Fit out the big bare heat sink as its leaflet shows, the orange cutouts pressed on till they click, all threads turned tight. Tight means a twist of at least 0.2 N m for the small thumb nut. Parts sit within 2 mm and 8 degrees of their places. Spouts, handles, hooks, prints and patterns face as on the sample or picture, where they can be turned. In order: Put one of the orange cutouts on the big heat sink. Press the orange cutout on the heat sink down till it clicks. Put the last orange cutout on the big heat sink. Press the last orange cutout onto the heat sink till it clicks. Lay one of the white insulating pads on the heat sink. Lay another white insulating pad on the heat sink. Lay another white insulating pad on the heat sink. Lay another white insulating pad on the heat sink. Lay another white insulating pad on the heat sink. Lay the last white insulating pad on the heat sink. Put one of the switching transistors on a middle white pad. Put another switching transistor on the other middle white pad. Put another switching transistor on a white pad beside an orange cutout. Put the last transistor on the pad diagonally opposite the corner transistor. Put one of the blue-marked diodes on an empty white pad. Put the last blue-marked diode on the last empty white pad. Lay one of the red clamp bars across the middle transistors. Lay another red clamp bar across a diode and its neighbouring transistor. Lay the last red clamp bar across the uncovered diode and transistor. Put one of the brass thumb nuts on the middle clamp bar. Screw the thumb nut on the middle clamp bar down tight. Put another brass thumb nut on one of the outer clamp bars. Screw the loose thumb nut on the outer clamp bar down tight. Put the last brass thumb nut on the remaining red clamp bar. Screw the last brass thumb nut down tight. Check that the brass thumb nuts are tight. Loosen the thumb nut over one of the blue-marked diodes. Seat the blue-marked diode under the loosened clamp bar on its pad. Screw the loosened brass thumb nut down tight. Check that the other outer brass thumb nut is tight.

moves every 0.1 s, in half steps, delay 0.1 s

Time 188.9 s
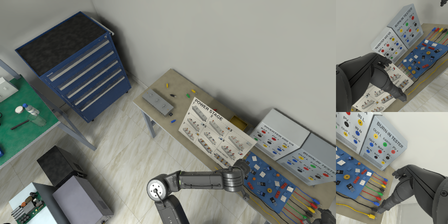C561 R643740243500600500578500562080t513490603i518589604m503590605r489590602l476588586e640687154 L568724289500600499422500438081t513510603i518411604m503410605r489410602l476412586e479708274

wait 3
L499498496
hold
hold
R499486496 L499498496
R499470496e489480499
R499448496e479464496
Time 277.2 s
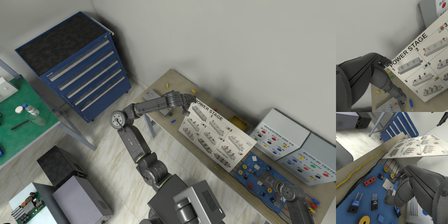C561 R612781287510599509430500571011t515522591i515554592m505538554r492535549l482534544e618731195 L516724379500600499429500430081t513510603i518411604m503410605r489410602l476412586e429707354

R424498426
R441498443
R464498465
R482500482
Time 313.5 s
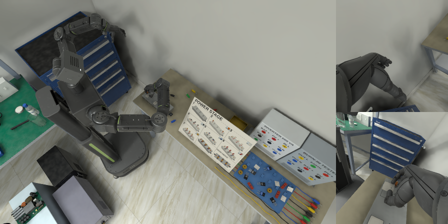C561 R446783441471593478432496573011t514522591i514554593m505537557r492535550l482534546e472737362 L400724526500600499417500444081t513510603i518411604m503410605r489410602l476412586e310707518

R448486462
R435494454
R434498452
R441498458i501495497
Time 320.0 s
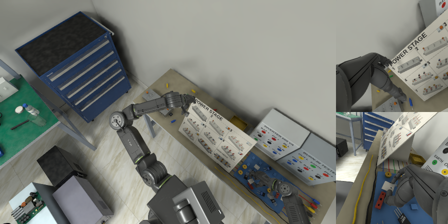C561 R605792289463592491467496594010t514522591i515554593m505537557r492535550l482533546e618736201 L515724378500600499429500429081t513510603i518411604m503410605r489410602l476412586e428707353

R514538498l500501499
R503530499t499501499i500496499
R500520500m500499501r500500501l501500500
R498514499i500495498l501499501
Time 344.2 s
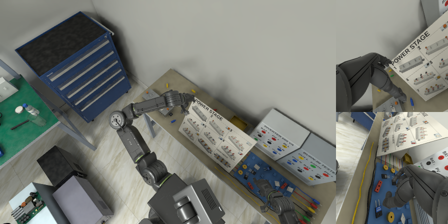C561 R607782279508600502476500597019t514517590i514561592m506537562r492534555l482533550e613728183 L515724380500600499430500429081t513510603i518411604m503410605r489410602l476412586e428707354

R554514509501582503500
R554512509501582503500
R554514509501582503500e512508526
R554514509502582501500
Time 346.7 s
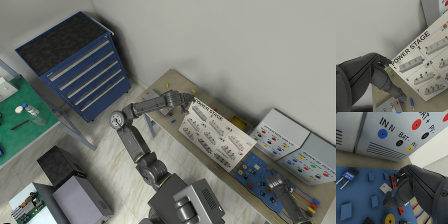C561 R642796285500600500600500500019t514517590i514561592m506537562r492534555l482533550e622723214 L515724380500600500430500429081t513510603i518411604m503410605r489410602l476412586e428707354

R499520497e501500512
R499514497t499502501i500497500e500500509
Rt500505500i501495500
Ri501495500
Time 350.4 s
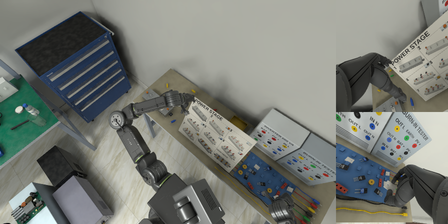C561 R621765264500600500590500543010t514523590i515555592m506537554r491536548l482535544e610718178 L515724380500600499430500429081t513510603i518411604m503410605r489410602l476412586e428707354

hold
B500503500
B500508499
B499514498
B499519497
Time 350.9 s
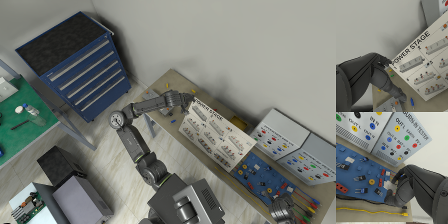C561 R621766264500600500590500543010t514523590i515555592m506537554r491536548l482535544e609718178 L514724380500600500430500429081t513510603i518411604m503410605r489410602l476412586e427707355

B498525496
B498531495
R496498500 B498536494
B498541494
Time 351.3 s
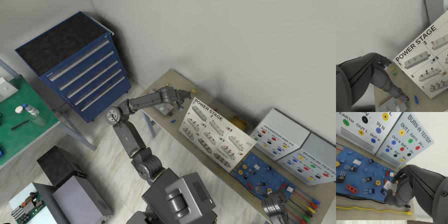C561 R615765268500600500591500542010t514523590i515555592m506537554r491536548l482535544e601718183 L509724385500600500429500429081t513510603i518411604m503410605r489410602l476412586e421707362

B498546493
B497551492
B497555491
B497559491
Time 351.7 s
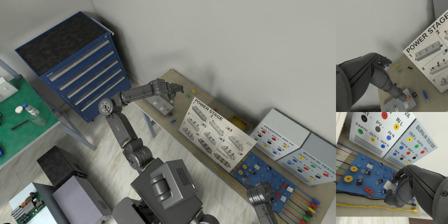C561 R601765279500600500592500540010t514523590i515555592m506537554r491535548l482535544e587718194 L498724398500600500428500431081t513510603i518411604m503410605r489410602l476412586e410707376

B497563491
B497566490
B497569490
B497571489
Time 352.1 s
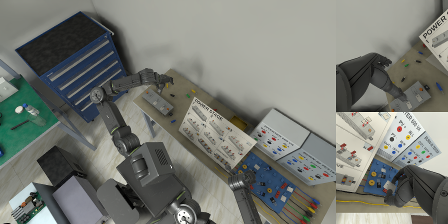C561 R583765293500600500593500537010t514523590i515555592m506537554r491535548l482535544e566718208 L483724415500600500426500433081t513510603i518411604m503410605r489410602l476412586e394707395

B496574489
B496575488
B496576488
B496577488
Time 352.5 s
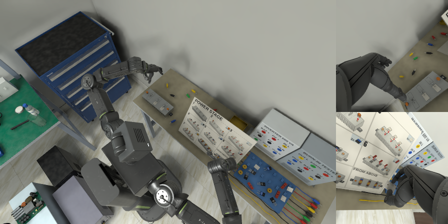C561 R562765310500600500594500534010t514523590i515555592m506537554r491536548l482535544e543718226 L466724436500600500424500435081t513510603i518411604m503410605r489410602l476412586e377707418

B496578489
B496577489
B496576488
B496575488
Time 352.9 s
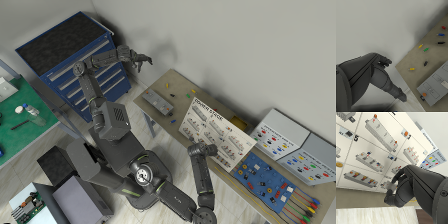C561 R541765329500600500595500531010t514523590i515555592m506537554r491536548l482535544e519718245 L449724458500600500422500438081t513510603i518411604m503410605r489410602l476412586e360707443

B497574489
B497573489
B497570489
B496567490
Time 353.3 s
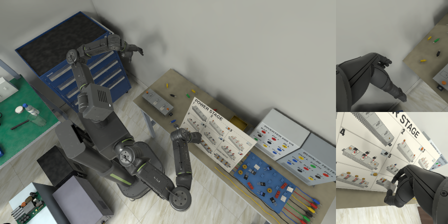C561 R523765346500600500596500528010t514523590i515555592m506537554r491535548l482535544e497718265 L435724477500600500420500440081t513510603i518411604m503410605r489410602l476412586e344707467

B497564491
B497561491
B497556491
B497552492
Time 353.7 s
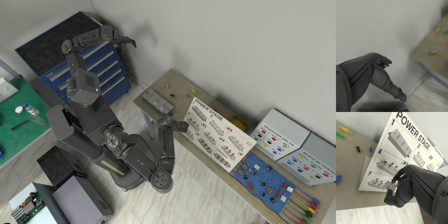C561 R504765365500600500597500525010t514523590i515555592m506537554r491536548l482535544e478718283 L420724499500600499418500443081t513510603i518411604m503410605r489410602l476412586e330707489

B498548493
B498543493
B498538494
B498532495
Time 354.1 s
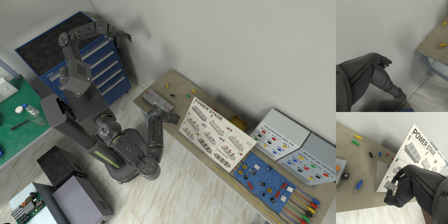C561 R493765377500600500597500524010t514523590i515555592m506537554r491536548l482535544e464718296 L412724512500600499417500444081t513510603i518411604m503410605r489410602l476412586e321707506

B498527496
B499521497
B499516497
B499510498
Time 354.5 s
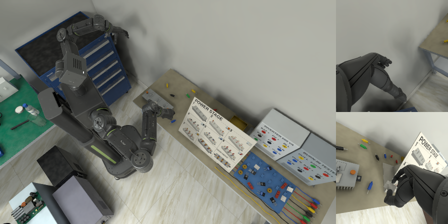C561 R484765386500600500598500522010t514523590i515555592m506537554r491536548l482535544e455718304 L405724523500600499416500445081t513510603i518411604m503410605r489410602l476412586e315707516

hold
hold
hold
hold
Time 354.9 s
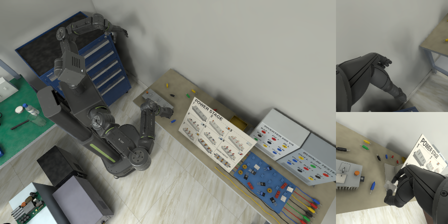C561 R483765388500600500598500522010t514523590i515555592m506537554r491535548l482535544e453718306 L404724524500600499416500446081t513510603i518411604m503410605r489410602l476412586e314707518

hold
hold
hold
hold
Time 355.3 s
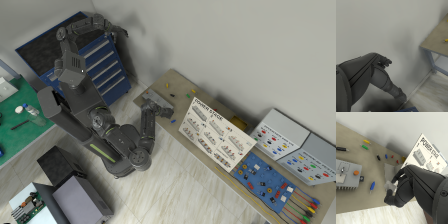C561 R483765387500600500598500522010t514523590i515555592m506537554r491535548l482535544e454718306 L404724524500600500416500446081t513510603i518411604m503410605r489410602l476412586e314707518

hold
R482502498502482500500
R465506500504464501500
R461506501504458501500
R473504500504470501500
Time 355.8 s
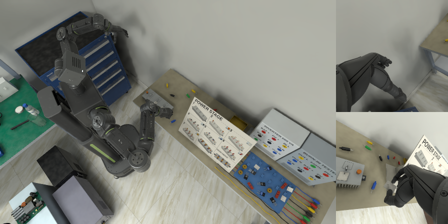C561 R481766387500600501595500530010t514523590i515555592m506537554r491535548l482535544e451719304 L405724524500600499416499446081t513510603i518411604m503410605r489410602l476412586e314707518

hold
hold
hold
hold
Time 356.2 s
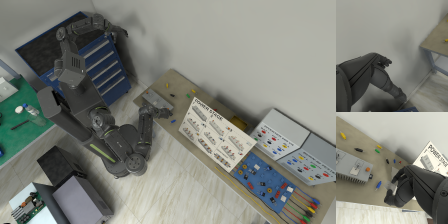C561 R478766388499600502591500542010t514523590i515555592m506537554r491536548l482535544e448721301 L404724524500600500416500446081t513510603i518411604m503410605r489410602l476412586e314707518

hold
R489500503502476500500
R480504507506450501500
R472506512508428502500
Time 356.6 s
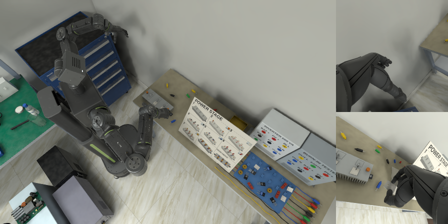C561 R478766388499600502591500542010t514523590i515555592m506537554r491536548l482535544e448722300 L404724524500600500416500446081t513510603i518411604m503410605r489410602l476412586e314707518

R472508512508422502500
R474506514507422504500
R475508517507422504500
R477508519509422506500
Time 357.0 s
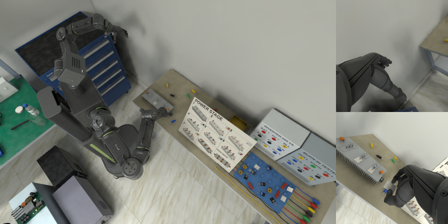C561 R473768390496600505563499578010t514523590i515555592m506537554r491536548l482535544e443725296 L404724524500600500416500446081t513510603i518411604m503410605r489410602l476412586e314707518

R478508521507420506500
R482508522506420508500
R484506525504422507500
R487508528504422507500e557468553
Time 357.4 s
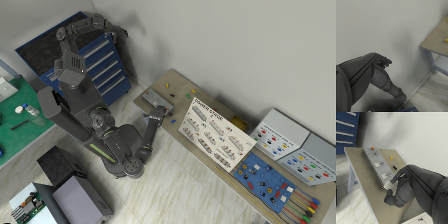C561 R469770394490599505522498598010t514523590i515555592m506537554r491536548l482535544e446724299 L404724524500600500416500446081t513510603i518411604m503410605r489410602l476412586e314707518

R489508530502422507500e564462567
R494508532502420509500e568464574
R498506533500422508500e568470584
R500504533500422508500e567476597
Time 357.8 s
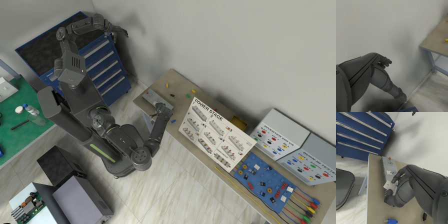C561 R467771398484599500476496597010t514523590i515555592m506537554r491536548l482535544e456718308 L404724524500600500416500446081t513510603i518411604m503410605r489410602l476412586e314707518

R502506533500422508500
R506506534498426508500
R511506540499434506500
R523508551499456504500
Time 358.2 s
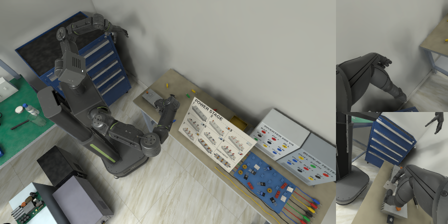C561 R468772404481598491436494577010t514523590i515555592m506537554r491536548l482535544e467715325 L404724524500600500416500446081t513510603i518411604m503410605r489410602l476412586e314707518

R532512561
R536518564e524506586
R535524560e519508581
R532532553500500498500
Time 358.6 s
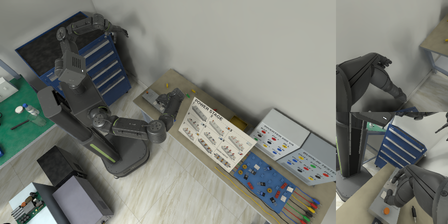C561 R473774414481597487422493563010t514523590i515555592m506537554r491536548l482535544e473716341 L404724524500600500416500446081t513510603i518411604m503410605r489410602l476412586e314707518

R528540544
R522546536
R516552527
R509552514
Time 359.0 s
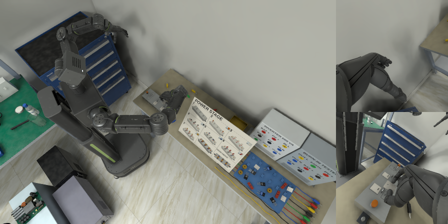C561 R478780422481597486422493562010t514523590i515555592m506537554r491536548l482535544e475719352 L404724524500600500416500446081t513510603i518411604m503410605r489410602l476412586e314707518

R504546507
R502530500
hold
hold
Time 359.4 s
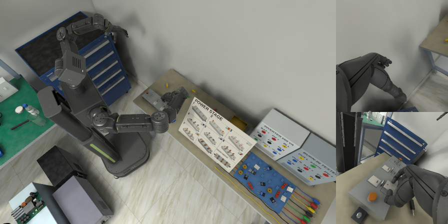C561 R479789424481597486422493563010t514523590i515555592m506537554r491536548l482535544e475723356 L404724524500600500416500446081t513510603i518411604m503410605r489410602l476412586e314707518

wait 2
R498500500
R498502500
R498504500
R499506498
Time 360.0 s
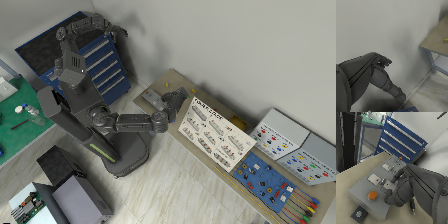C561 R480789425481597487422494563010t514523590i515555592m506537554r491536548l482535544e475724357 L404724524500600499416500446081t513510603i518411604m503410605r489410602l476412586e314707518

hold
R499504498
hold
hold
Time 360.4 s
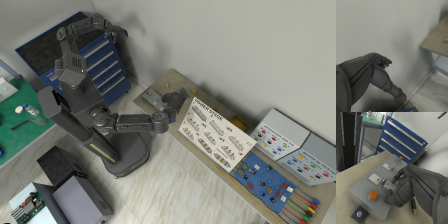C561 R480790424481597487422494563010t515523590i515555592m506537554r491536548l482535544e475724357 L404724524500600500416500446081t513510603i518411604m503410605r489410602l476412586e314707518

Rt500502499i501493497
hold
hold
R499496498
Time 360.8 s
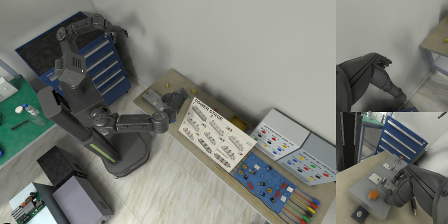C561 R480791424481597487422494563010t515523590i515554592m506537554r491536548l482535544e475724357 L404724524500600500416500446081t513510603i518411604m503410605r489410602l476412586e314707518

R499492498
Re501490504
hold
hold
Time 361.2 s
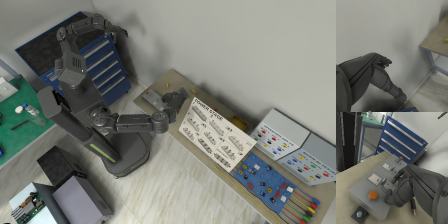C561 R480790424481597487422494563010t515523591i515554592m506537554r491536548l482535544e475724356 L404724524500600500416500446081t513510603i518411604m503410605r489410602l476412586e314707518

R499498498
hold
hold
R499496498510500494500
R499496498519500490500
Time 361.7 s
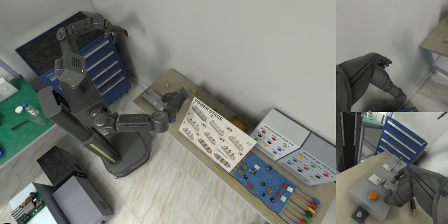C561 R480790424481597487422494563010t515523591i515554592m506537554r491536548l482535544e475723357 L404724524500600499416500446081t513510603i518411604m503410605r489410602l476412586e314707518

R499496496526500486500
R499496496526500486500
R499498496519500490500
hold
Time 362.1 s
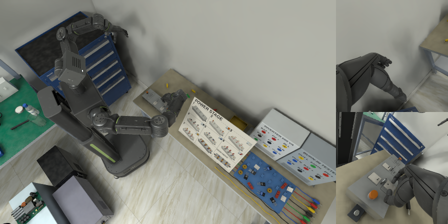C561 R480789425489599500422491562010t515523591i515554592m506537554r491536548l482535544e475723350 L404724524500600499416500446081t513510603i518411604m503410605r489410602l476412586e314707518

R500502498
hold
R499504498
R499504498
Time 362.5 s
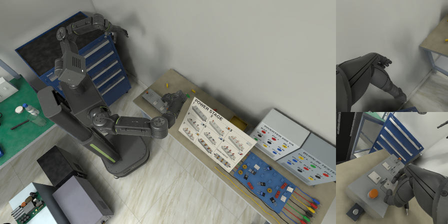C561 R480789425490599503422490561010t515523591i515554592m506537554r491536548l482535544e475723349 L404724524500600499416500446081t513510603i518411604m503410605r489410602l476412586e314707518

R499506498
hold
R498504500
Rt498503499
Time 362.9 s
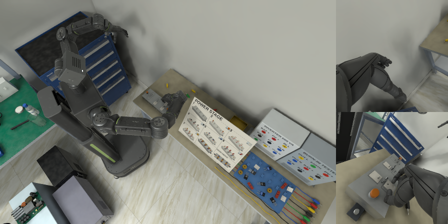C561 R480790425490599503422490561010t515523591i515554592m506537554r491536548l482535544e475724349 L404724524500600500416500446081t513510603i518411604m503410605r489410602l476412586e314707518

hold
hold
R500502498
R500508498
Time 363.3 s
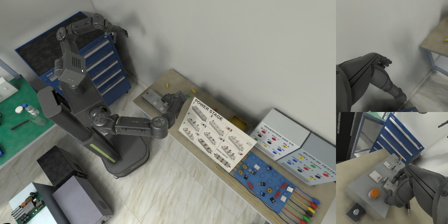C561 R480791425490599503422490561010t514522591i515554592m506537554r491536548l482535544e475724349 L404724524500600500416500446081t513510603i518411604m503410605r489410602l476412586e314707518

R500510498
R499510498
hold
Rt500502499i501495498
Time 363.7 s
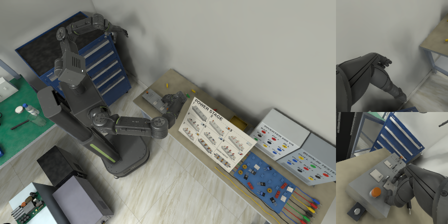C561 R480792425490599503422490561010t514522591i515554592m506537554r491536548l482535544e475725349 L404724524500600500416500446081t513510603i518411604m503410605r489410602l476412586e314707518

Rt500501499i500498499
Rt500499500i500501500
Rt500498500
Rt500497500i500502500
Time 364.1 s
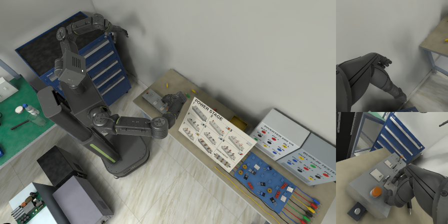C561 R480792425490599503422490561011t514522591i515555592m506537554r491536548l482535544e475725349 L404724524500600500416500446081t513510603i518411604m503410605r489410602l476412586e314707518

Rt500497500i500503500
Rt499495501i499504500
Rt499495501
hold
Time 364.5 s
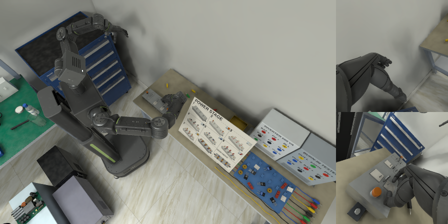C561 R480792425490599503422490561016t513519591i514558592m506537554r491536548l482535544e475725349 L404724524500600500416500446081t513510603i518411604m503410605r489410602l476412586e314707518

R500500498t500497500i500501500
Rt500497500
R500494498
R499486498
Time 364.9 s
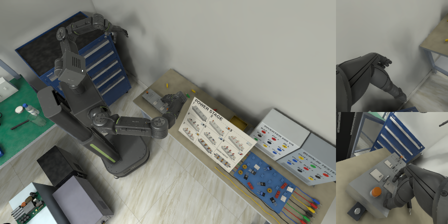C561 R480792425490599503422491561020t513516590i514560592m506537554r491536548l482535544e475725349 L404724524500600499416500446081t513510603i518411604m503410605r489410602l476412586e314707518

R498470500t500500501i500501500
R498454500t501503500m500500504r500500501l500498502e499474496 Le500498500
R497442497t501504500m500500505r501497503l500498503
R491440494i500500499m500500505r500499505l501498503
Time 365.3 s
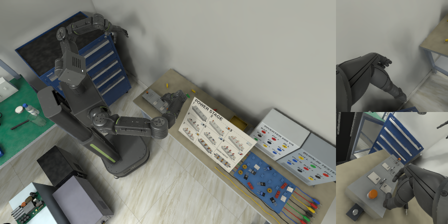C561 R480787425490599503422490561020t513516591i514561592m506537556r491535549l482534545e475723348 L404724524500600499416500446081t513510603i518411604m503410605r489410602l476412586e314707518

R482448488m500500504l501500504
R472460481r500500503
R458474471m500500502r500500502
R443486464r500500502l500500501e489490454
